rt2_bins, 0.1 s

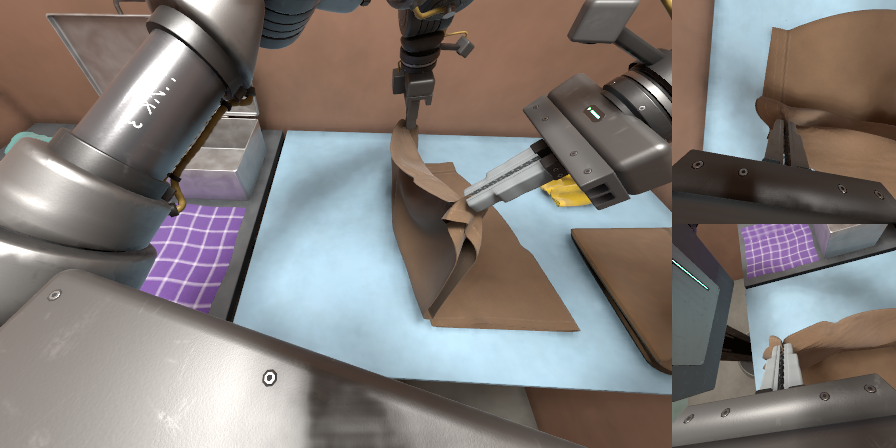R 347 -80 1142, -14 57 -81, 97 25 0, 3. L 660 10 1035, 11 -12 -99, -96 -25 -8, 4. Base. Head 17 54. Camera 120 21 1350, 56 17 -81, 30 -96 0

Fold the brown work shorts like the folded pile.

0 128 129 128 128 128 128 252 128 129 127 128 128 128 250 128 128 128 128 128
